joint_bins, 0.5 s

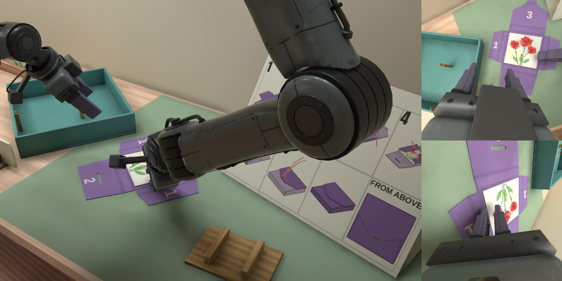R joints -26 39 -55 107 18 -21 100, 184 -95 806, 50 43 -75, 57 49 66, 16. L joints -44 16 -30 130 13 -47 -34, 240 78 930, 51 -30 -81, -72 -67 -20, 64. Torso joints 581. Base. Camera -506 -443 1393, 80 25 -54, 31 -95 0

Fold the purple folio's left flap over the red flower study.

128 139 127 148 129 111 106 43 128 128 128 128 128 128 128 174 128 128 128 128
